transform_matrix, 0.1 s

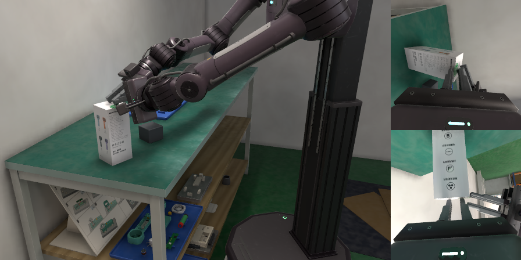R 659 96 187, 74 48 -46, -55 84 -2, 20. L 641 135 179, 51 -79 -34, 19 -29 94, 13. Base. Camera 635 1063 473, -20 -91 -38, -98 21 0
right matrix: -0.379 -0.549 0.745 0.659 -0.268 0.836 0.480 0.096 -0.886 -0.018 -0.464 0.187; gripper: 0.020
left matrix: 0.837 0.191 0.512 0.641 0.547 -0.287 -0.787 0.135 -0.003 0.939 -0.344 0.179; gripper: 0.013
base: 0.000 0.000 0.000

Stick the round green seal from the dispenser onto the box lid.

right matrix: -0.383 -0.549 0.743 0.659 -0.272 0.836 0.477 0.096 -0.883 -0.019 -0.469 0.185
left matrix: 0.837 0.191 0.512 0.640 0.547 -0.287 -0.787 0.135 -0.003 0.939 -0.345 0.179
